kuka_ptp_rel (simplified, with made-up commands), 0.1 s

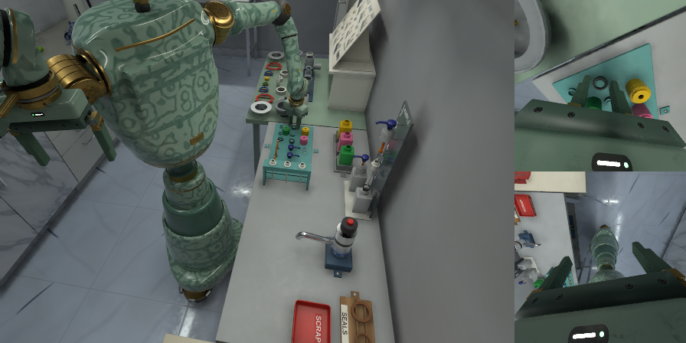R joints 158 78 -118 124 -117 146 -144, 278 -361 522, 0 0 -100, -72 -69 -1, 110. L joints 58 85 -120 96 80 -31 114, 197 532 21, 0 1 -100, 99 -12 0, 35. Torso joints 458. Base. Camera 782 -453 880, -44 53 -72, 78 63 -1

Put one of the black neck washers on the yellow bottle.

L: GRIP(22.5)
